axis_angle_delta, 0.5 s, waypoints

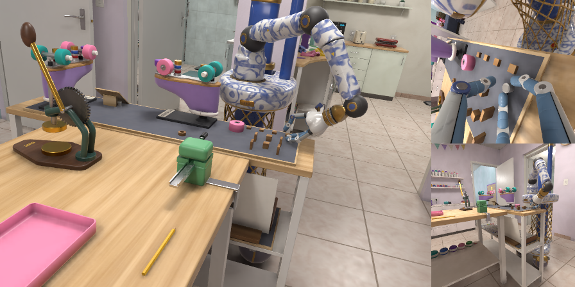R 347 230 813, -24 -75 -62, 19 59 -79, 30, tips 0 -23 146, 20 12 147, -20 11 146. Base. Camera 1567 248 1246, -90 -22 -39, -27 96 10

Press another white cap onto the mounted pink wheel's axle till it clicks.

position: 0.0 -0.1 -0.1; rotation: 0.86 -0.46 -0.19 0.1; gripper: 2.2; thumb: 0.0 0.0 0.0; index: -0.5 -0.3 0.1; middle: 0.5 -0.3 0.1
base: 0.0 0.0 0.0
